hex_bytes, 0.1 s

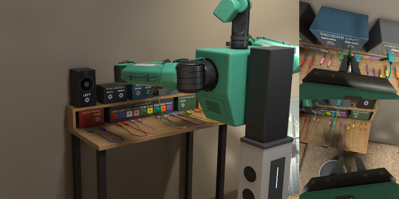R 435 349 2165, -38 88 27, 59 0 81, 37. L 23 465 2249, -36 76 54, 83 0 55, 12. Base. Camera 632, 0 22 97, 100 -1 0

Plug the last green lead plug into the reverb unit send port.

800800800800800800AAD81E7FE81E800800800FFB800800800
